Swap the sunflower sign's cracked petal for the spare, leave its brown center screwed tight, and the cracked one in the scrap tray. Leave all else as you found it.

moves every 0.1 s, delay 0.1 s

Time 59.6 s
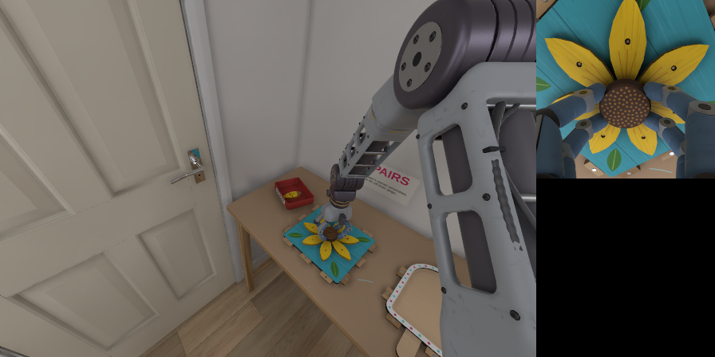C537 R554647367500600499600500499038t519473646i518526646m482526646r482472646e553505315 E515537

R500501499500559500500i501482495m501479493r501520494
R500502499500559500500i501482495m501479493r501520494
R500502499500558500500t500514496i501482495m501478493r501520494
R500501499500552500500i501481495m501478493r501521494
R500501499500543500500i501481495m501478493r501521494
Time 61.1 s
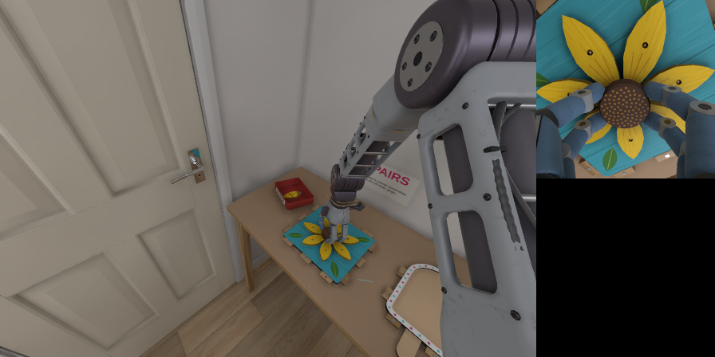C537 R554647366499600499516500401040t519471646i518527646m482528646r482470647e553505315 E515537

Rt500499500i500501500
R500500500500496500500t500497500i500503500m500502500r500498500
R500500500500486500500t500494500i500507500m500507500r500495500
R500500500500474500500m500508500r500494500
R500500500500459500500t500497500m500505500r500497500
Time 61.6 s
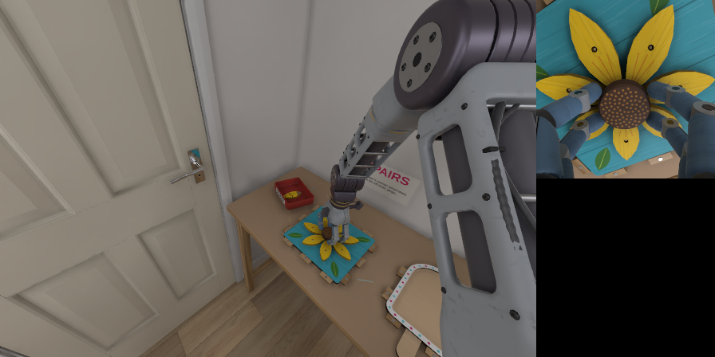C537 R554647366499600499530500405050t519466646i518532646m482532646r482467646e553505315 E515537

R500500500500447500500
R500500500500442500500
R500500500500441500500
R500500500500441500500
R500500500500441500500
